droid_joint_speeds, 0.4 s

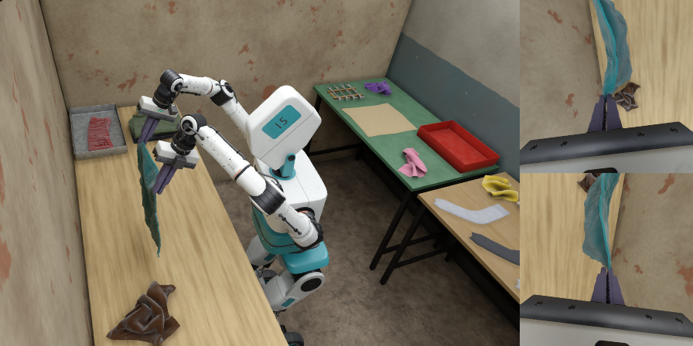R joints 142 25 -106 63 -65 95 -60, 556 -187 1245, 45 5 -89, 89 9 45, 3. L joints 144 9 -106 59 116 -97 -37, 530 72 1245, 45 5 -89, -89 -9 -46, 4. Torso joints 279. Base. Camera 577 1001 2134, -29 -70 -66, -95 29 11

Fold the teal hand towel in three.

[0.00, 0.00, 0.00, 0.00, 0.00, 0.00, 0.00, 1.00, 0.00, 0.00, 0.00, 0.00, 0.00, 0.00, 0.00, 1.00, 0.000, 0.000, 0.000, 0.000]
